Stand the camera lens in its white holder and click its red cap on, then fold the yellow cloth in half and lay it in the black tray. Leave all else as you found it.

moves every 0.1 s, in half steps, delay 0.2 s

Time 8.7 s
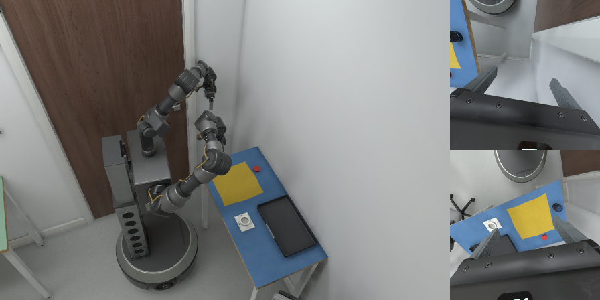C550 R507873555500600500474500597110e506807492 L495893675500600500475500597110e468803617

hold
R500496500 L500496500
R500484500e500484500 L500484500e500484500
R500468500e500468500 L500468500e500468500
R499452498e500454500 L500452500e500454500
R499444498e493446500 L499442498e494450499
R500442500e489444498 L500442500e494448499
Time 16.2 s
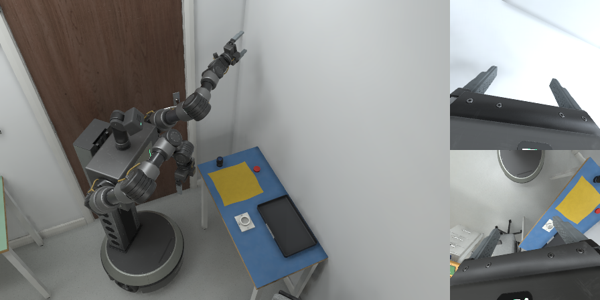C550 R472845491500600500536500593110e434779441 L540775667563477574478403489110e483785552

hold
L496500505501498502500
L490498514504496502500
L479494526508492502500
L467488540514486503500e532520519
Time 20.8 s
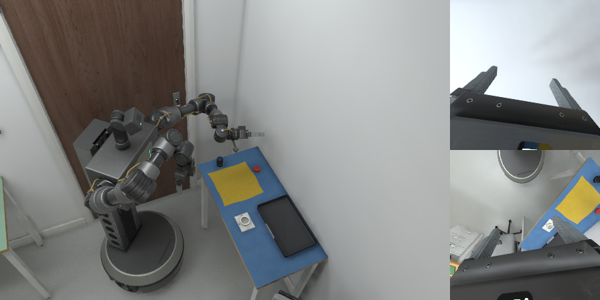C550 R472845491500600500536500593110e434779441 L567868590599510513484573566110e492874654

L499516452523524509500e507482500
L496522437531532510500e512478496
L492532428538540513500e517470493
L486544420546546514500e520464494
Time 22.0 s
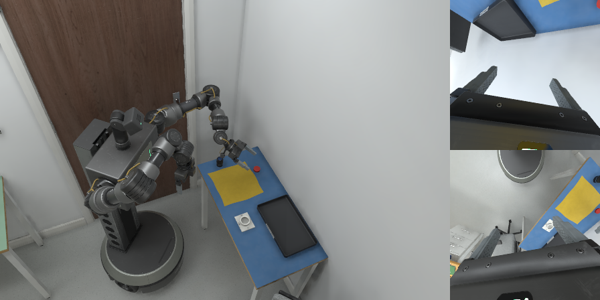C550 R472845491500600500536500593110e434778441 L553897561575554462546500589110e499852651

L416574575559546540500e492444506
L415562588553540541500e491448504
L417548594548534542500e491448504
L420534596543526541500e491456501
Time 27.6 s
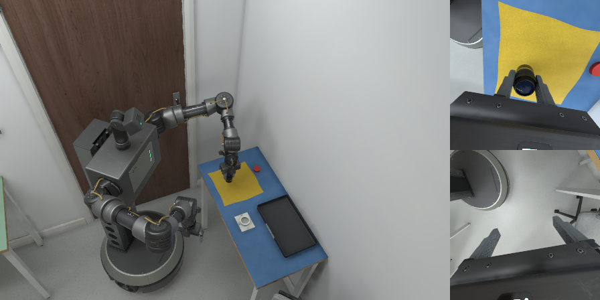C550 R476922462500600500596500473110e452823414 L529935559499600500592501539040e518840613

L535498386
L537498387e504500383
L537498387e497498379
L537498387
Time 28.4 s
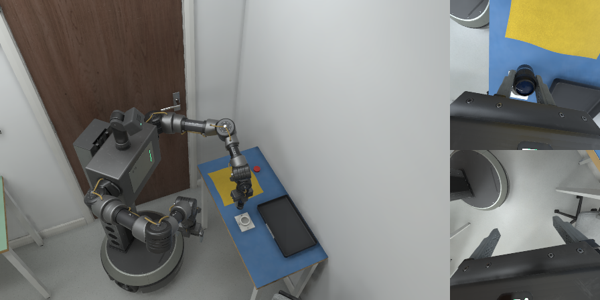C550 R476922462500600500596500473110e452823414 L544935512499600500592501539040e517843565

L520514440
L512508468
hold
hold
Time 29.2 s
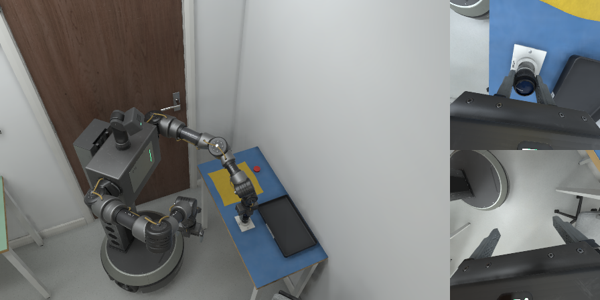C550 R476922462500600500596500473110e452823414 L548938501500600500592500539040e510849547

L504516509
L502524506
L500530500
L499530498500500500526
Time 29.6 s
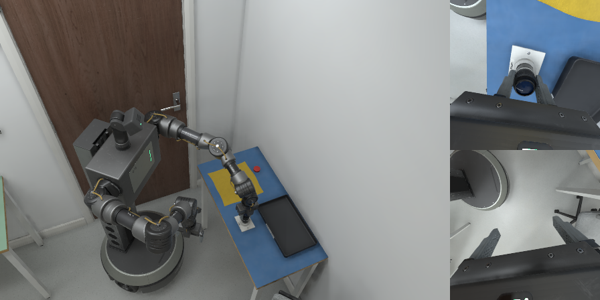C550 R476922462500600500596500473110e451823414 L549940502500600500592500539040e511851547

L500522500
hold
hold
hold
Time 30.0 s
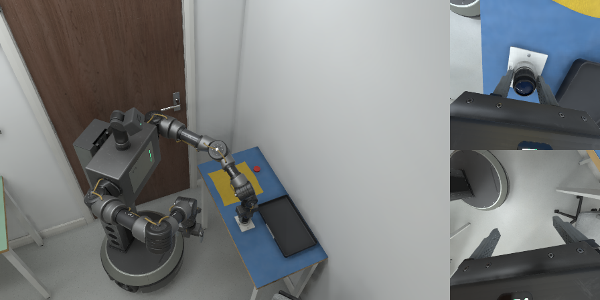C550 R476922462500600500596500473110e451823414 L549945502500600500592500539062e510854546

hold
hold
hold
L500474500
L499448503
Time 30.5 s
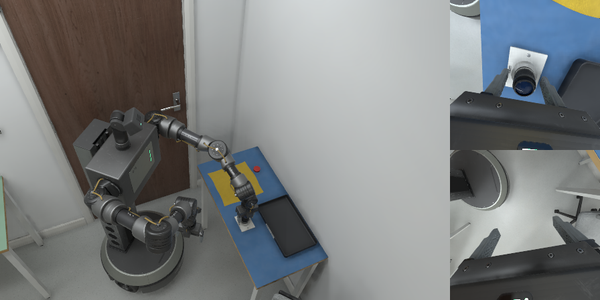C550 R476922462500600500596500473110e452823414 L549945502500600500592500539066e510854546

L502420513
L505416533500500500507e518430548
L515442567
L521480602500500500509
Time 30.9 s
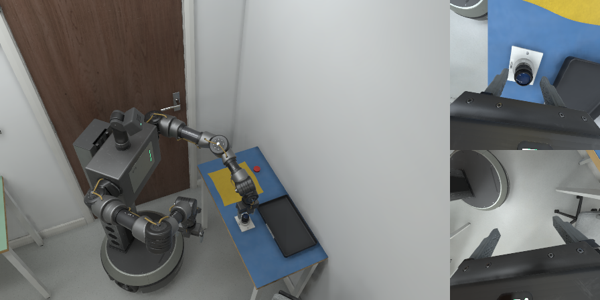C550 R476922462500600500596500473110e451823414 L549932505500600500592500539066e513844551

L527506620
L528512622
L524514619
L524516619
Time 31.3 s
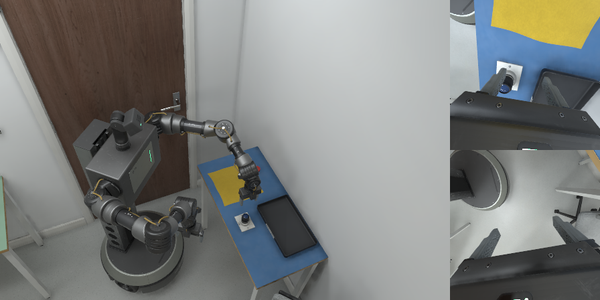C550 R476922462500600500596500473110e451823414 L554930526500600499592500539075e519840573

L525518621e507498595
L525520621
L526518623
L525520621
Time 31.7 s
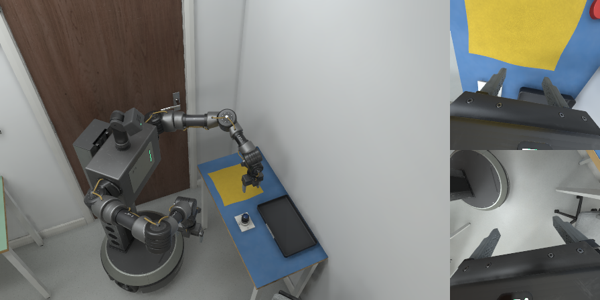C550 R476921462500600500596500473110e451823414 L559933549500600499592500539075e521840592

L527518620
L526518618
L526516618
L524516612
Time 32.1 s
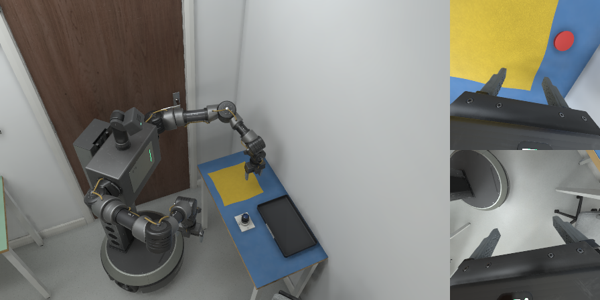C550 R476922462500600500596500473110e452823414 L564937573500600499592500539075e519843608

L521514595
L514510570
L507506539
hold
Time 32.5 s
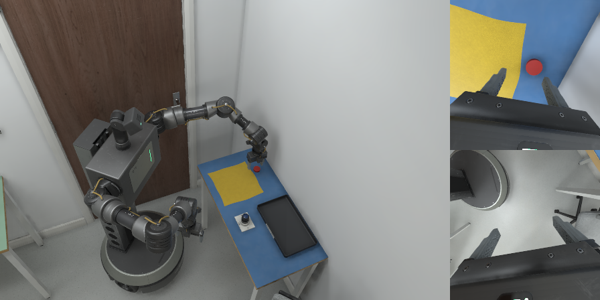C550 R476922462500600500596500473110e452823414 L568940592500600499592500539075e517845617

hold
hold
hold
L508510497500500500497
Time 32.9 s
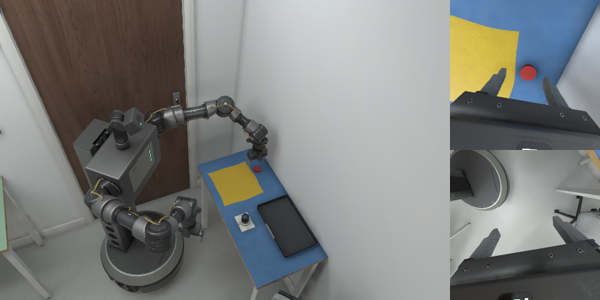C550 R476922462500600500596500473110e452823414 L568940594500600500592500539075e517845618

L515522497500500500493
L518538498
L518546498
L511546498
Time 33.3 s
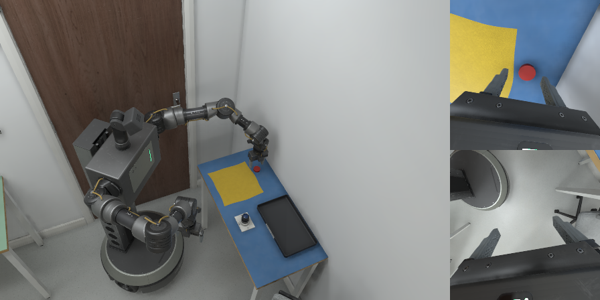C550 R476922462500600500596500473110e452823414 L571946594500600500592500539068e518848614

L504536499
L500520500502500499500
L500506500502500499497
hold
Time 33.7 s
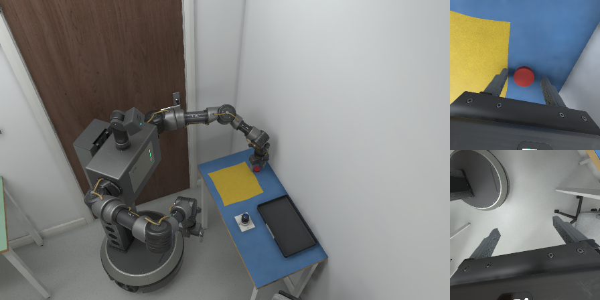C550 R476922462500600500596500473110e452823414 L572952593500600500592500539068e519854611

hold
L498500501500500500460
L500500500500500500460
L500500500500500500460
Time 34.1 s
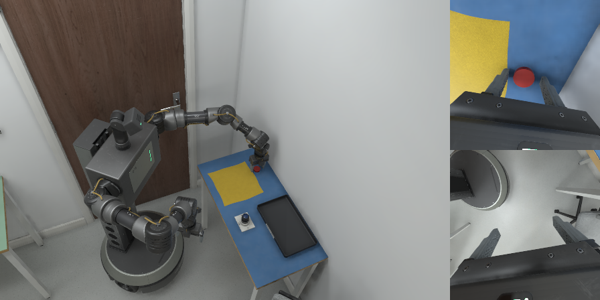C550 R476922462500600500596500473110e452823414 L572952593500600500592500539044e519854611

L499500498500500500490
L497500499500500500490
L500500500500500500490
hold
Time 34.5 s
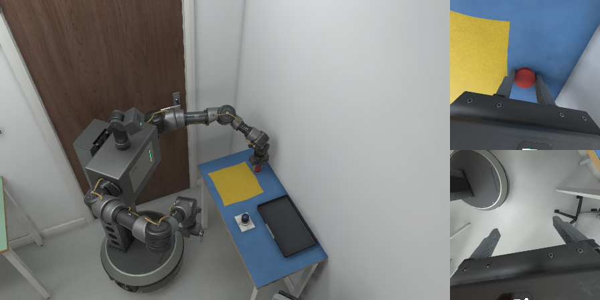C550 R476922462500600500596500473110e452823414 L572952593500600500592500539041e519854611

L500500500
hold
hold
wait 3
L500476500
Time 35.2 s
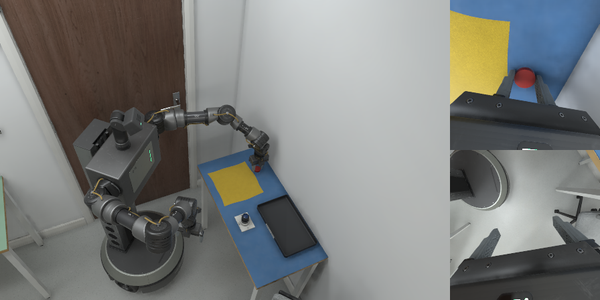C550 R476922462500600500596500473110e452823414 L572952593500600500592500539041e519854611

L498452494
L494432470
L484434441
L476450412
L472470393
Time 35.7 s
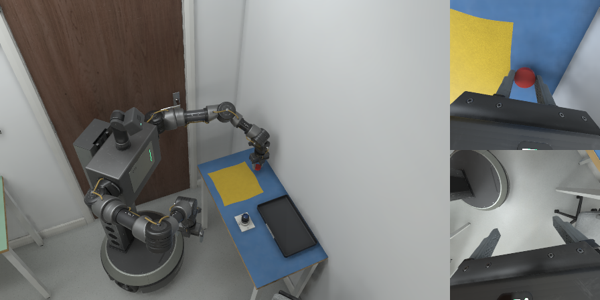C550 R476922462500600500596500473110e452823414 L571943590501600500592499539041e519847612

L472482386
L471484384e509488438
L471484387e507488432
L469484385e505492426
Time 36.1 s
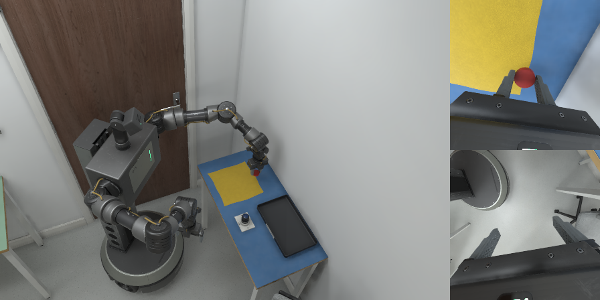C550 R476922462500600500596500473110e452823414 L566936569500600501592499539041e520844602

L469484385e502492421
L471486384
L471484384
L471484384
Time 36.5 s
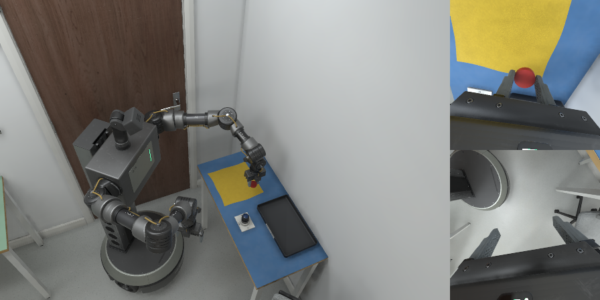C550 R476922462500600500596500473110e451824414 L560934547500600501592499539041e521843586

L471484387
L471486387
L471488387
L472494393
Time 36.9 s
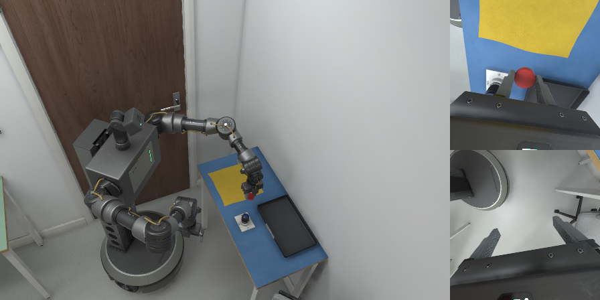C550 R476922462500600500596500473110e451823414 L555930524500600500592500539041e518843567

L478498411
L483502434
L492502464
hold
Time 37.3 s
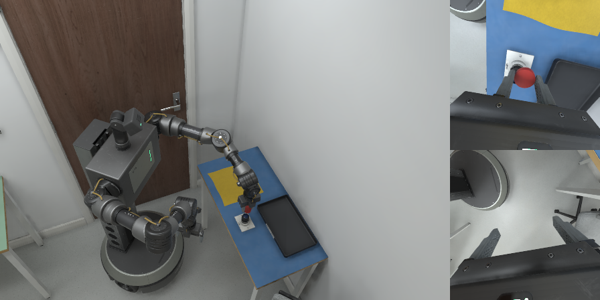C550 R476922462500600500596500473110e451823414 L549929505500600501592500539041e511845549

L500500500
hold
hold
L498514501
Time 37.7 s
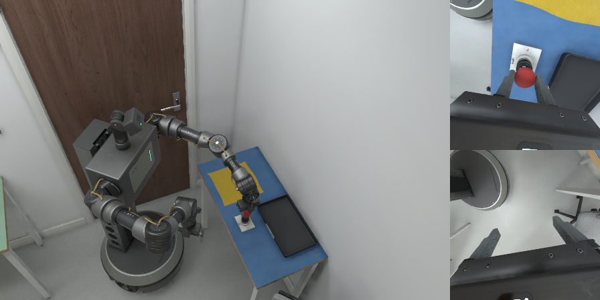C550 R476922462500600500596500473110e451823414 L549930502500600500592500539041e511845547

L497528502
L497534502
L500530500
L500528500
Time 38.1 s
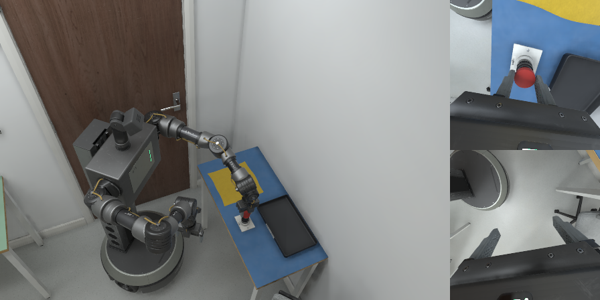C550 R476922462500600500596500473110e451823414 L548934502500600500592500539041e511848548

L500526500
L500518500
hold
L500510500
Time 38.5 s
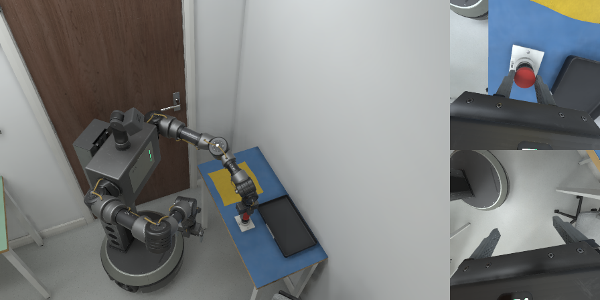C550 R475921462500600500596500473110e451823414 L548937502501600500592499539042e511850547

L500504500
L500496500
L500490500e503484501
hold
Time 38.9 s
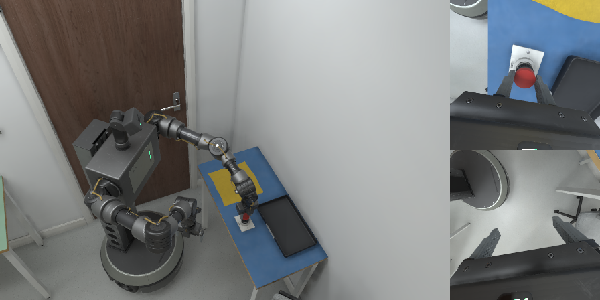C550 R476922462500600500596500473110e451823414 L548937502500600500592500539041e511850547

hold
hold
hold
L500498500
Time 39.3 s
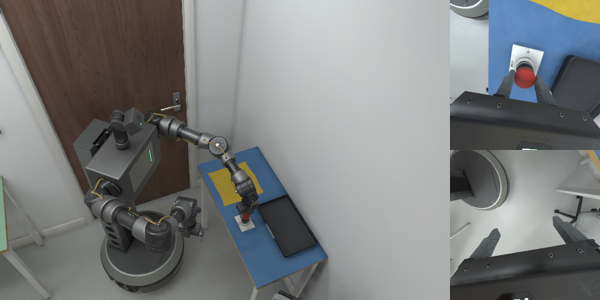C550 R476922462500600500596500473110e451823414 L548936502500600500592500539041e511848547

hold
hold
L498496501
hold
hold
